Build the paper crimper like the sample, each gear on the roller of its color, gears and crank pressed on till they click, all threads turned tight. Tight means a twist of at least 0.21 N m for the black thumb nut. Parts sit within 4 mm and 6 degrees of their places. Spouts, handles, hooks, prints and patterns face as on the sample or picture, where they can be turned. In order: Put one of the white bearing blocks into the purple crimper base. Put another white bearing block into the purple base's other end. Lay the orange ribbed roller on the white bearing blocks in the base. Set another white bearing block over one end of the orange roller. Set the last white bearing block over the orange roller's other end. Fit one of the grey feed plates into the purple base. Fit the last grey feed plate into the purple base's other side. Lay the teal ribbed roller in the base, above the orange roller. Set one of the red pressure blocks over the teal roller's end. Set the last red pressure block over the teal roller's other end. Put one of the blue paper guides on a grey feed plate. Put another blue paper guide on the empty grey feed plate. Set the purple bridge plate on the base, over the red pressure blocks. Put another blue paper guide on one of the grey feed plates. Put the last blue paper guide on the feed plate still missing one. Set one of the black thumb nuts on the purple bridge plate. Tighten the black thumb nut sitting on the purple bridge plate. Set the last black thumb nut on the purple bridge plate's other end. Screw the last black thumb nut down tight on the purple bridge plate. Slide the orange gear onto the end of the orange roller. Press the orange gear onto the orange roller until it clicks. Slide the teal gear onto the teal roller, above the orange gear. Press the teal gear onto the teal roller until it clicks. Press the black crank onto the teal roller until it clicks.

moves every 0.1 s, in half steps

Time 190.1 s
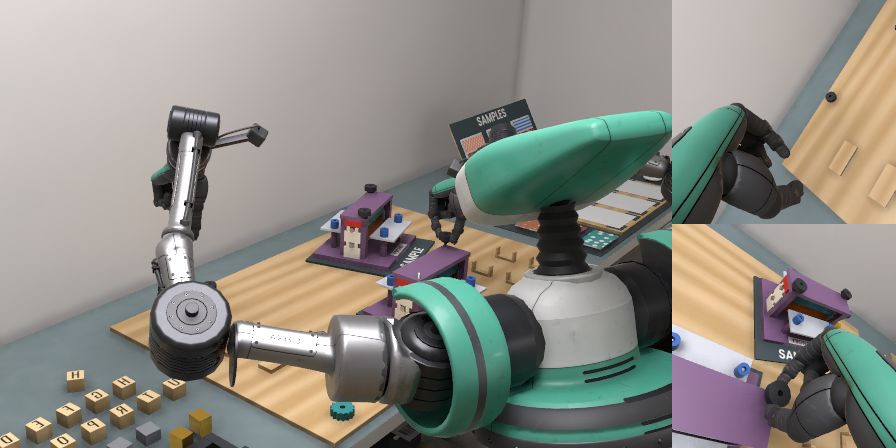C521 R555650625500600500435500576012t515526624i515563625m507545563r489542556l478542551e655611597 L443627569500600500540501408015t515474624i515432626m507456574r490460566l478461560e458623475

R500510498
R500510500
R500506500
hold
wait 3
R500502498500506500500t501509498i501492498
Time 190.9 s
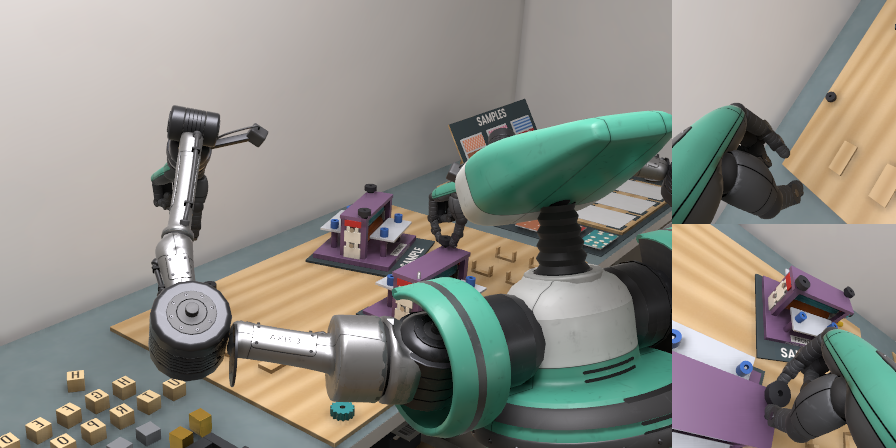C521 R555652625500600500435500576012t515526624i515563625m507545563r489542556l478542551e655611597 L443627569500600501540501408015t515474624i515432626m507456574r490460566l478461560e458623475

R501502496500520500500t500501500i500499500
R501502496500544500500t501500500i500499500
R502502498500574498500t501500500i500499500e454464503
R502500498500594498500
R502498498500602498500
